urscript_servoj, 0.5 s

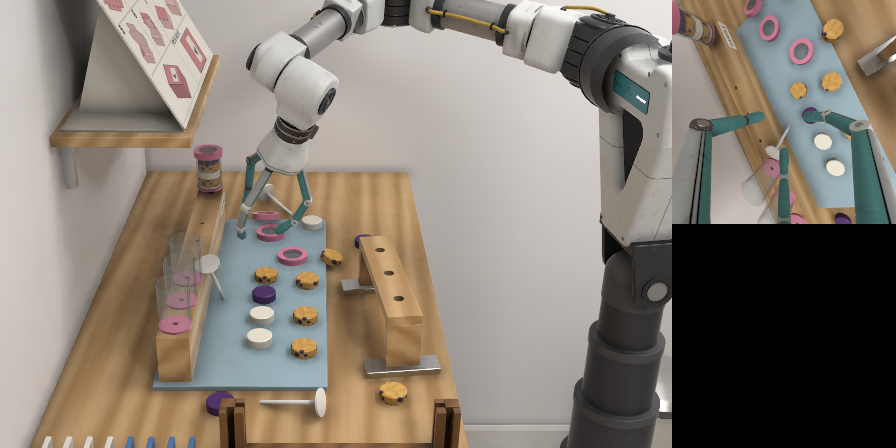R joints 102 43 -106 97 -107 86 122, 593 -245 158, 27 -31 -91, -34 85 -39, 68, tips 0 -41 199, 34 20 200, -35 20 200. Torso joints 414. Base. Camera 685 1235 868, -14 -89 -43, -99 15 1
servoj([1.7858, 0.7540, -1.8557, 1.6982, -1.8642, 1.5021, 2.1220])
rq_move(156)
set_thumb([0.000, -0.041, 0.199])
set_index([0.034, 0.020, 0.200])
set_middle([-0.035, 0.020, 0.200])
set_torso([0.414])
set_base([0.000, 0.000, 0.0000])

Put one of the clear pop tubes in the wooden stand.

servoj([1.7484, 0.4561, -1.7666, 1.2908, -1.6505, 1.5123, 1.8258])
set_index([0.035, 0.021, 0.200])
set_middle([-0.035, 0.021, 0.200])
set_base([0.000, 0.000, -0.0004])
